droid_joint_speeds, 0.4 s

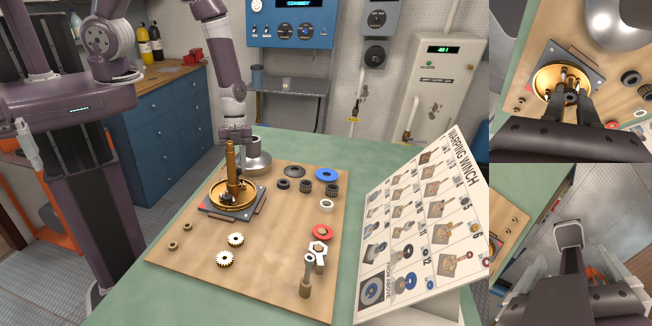R joints -23 13 17 121 0 29 23, 344 -67 292, 0 0 -100, 0 -100 0, 94. L joints 55 26 62 81 58 18 -138, 295 425 101, 23 -12 -97, 44 90 0, 26. Torso joints 917. Base. Camera 910 112 548, -74 41 -53, 50 87 -3

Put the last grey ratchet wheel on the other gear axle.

[0.00, 0.00, 0.00, 0.00, 0.00, 0.00, 0.00, 0.00, 0.00, 0.05, 0.05, -0.09, 0.04, -0.01, -0.04, 0.99, 0.000, 0.000, 0.000, 0.000]
